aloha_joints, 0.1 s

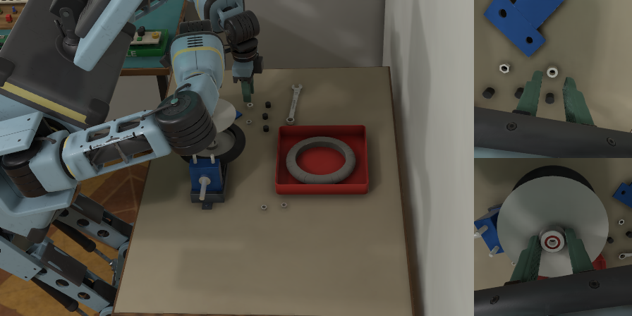R joints 137 1 -90 101 -74 88 -80, 375 79 170, 0 0 -100, 2 100 0, 33. L joints 115 65 -90 119 -95 86 -132, 448 309 46, 1 0 -100, 12 99 0, 28. Torso joints 341. Base. Camera 679 -1379 1322, -12 74 -66, 99 9 -9
[2.012, 1.130, -1.563, 2.076, -1.660, 1.507, -2.309, 0.26, 2.397, 0.023, -1.570, 1.758, -1.295, 1.528, -1.397, 0.30, 0.341, 0.000, 0.000, 0.000]

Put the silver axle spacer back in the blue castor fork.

[2.011, 1.131, -1.564, 2.076, -1.660, 1.505, -2.310, 0.26, 2.400, 0.023, -1.574, 1.757, -1.292, 1.522, -1.399, 0.00, 0.342, 0.000, 0.000, 0.000]
